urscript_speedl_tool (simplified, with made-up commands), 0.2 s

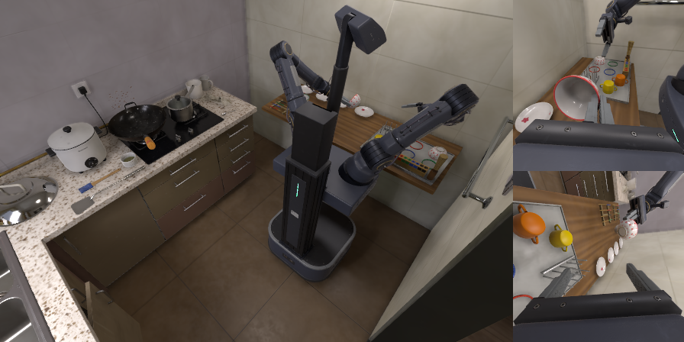R 753 846 1189, -58 49 65, -27 -87 42, 103. L 497 855 1345, 81 38 -45, -51 7 -86, 3. Base. Camera 1782, -2 72 70, 100 3 0

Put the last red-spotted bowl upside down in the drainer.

right: speedl(in_tool([0.073, 0.078, 0.151, -0.62, 0.14, -0.13]), a=5)
right: rq_move(16)
left: speedl(in_tool([0.050, 0.059, 0.060, 0.00, 0.65, -0.14]), a=5)
left: rq_move(254)
set_base([0.000, 0.000, 0.00])
